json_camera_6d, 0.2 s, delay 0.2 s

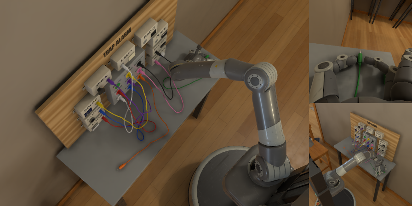R 275 -243 1708, 58 -34 74, 76 54 -36, 18, tips 0 -22 158, 30 123 159, 0 19 160, -30 122 159. Base. Camera 1490, 3 -38 -92
{"arm": {"position": [0.275, -0.243, 1.708], "rotation": [0.279, -0.773, -0.569, 0.763, 0.538, -0.357], "gripper": 0.018, "thumb": [0.000, -0.022, 0.158], "index": [0.030, 0.123, 0.159], "middle": [0.000, 0.019, 0.160], "ring": [-0.030, 0.122, 0.159]}, "base": [0.000, 0.000, 0.000]}

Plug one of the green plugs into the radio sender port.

{"arm": {"position": [0.274, -0.243, 1.708], "rotation": [0.281, -0.771, -0.571, 0.765, 0.540, -0.352], "gripper": 0.007, "thumb": [0.000, -0.017, 0.158], "index": [0.030, 0.125, 0.157], "middle": [0.000, 0.014, 0.160], "ring": [-0.030, 0.125, 0.156]}, "base": [0.000, 0.000, 0.000]}
